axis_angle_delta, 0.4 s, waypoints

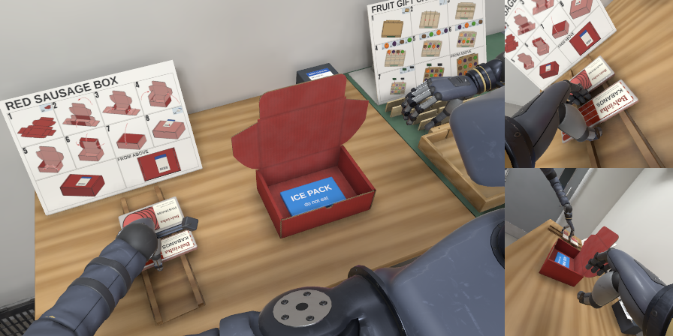R 505 -281 181, 9 49 -87, 15 85 50, 50, tips 15 14 124, 21 79 125, 4 80 125, -13 80 122, -27 82 109. L 487 394 32, 0 0 -100, -100 -7 0, 65, tips 15 -6 124, 21 -87 125, 4 -87 125, -12 -88 122, -28 -90 109. Base. Camera -54 317 832, 65 -20 -74, -34 -94 -4

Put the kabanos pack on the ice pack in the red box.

right position: 0.1 0.0 -0.1; rotation: -0.60 -0.73 0.32 0.4; thumb: 0.0 0.0 0.0; ring: 0.0 0.0 0.0; little: 0.0 0.0 0.0
left position: 0.0 0.0 0.0; rotation: -0.02 -0.12 -0.99 0.5; gripper: 5.1; thumb: 0.0 -1.1 0.0; index: 0.0 0.6 0.0; middle: 0.0 0.3 0.0; ring: 0.0 0.7 0.0; little: 0.0 0.7 0.0
base: -0.1 0.0 0.0
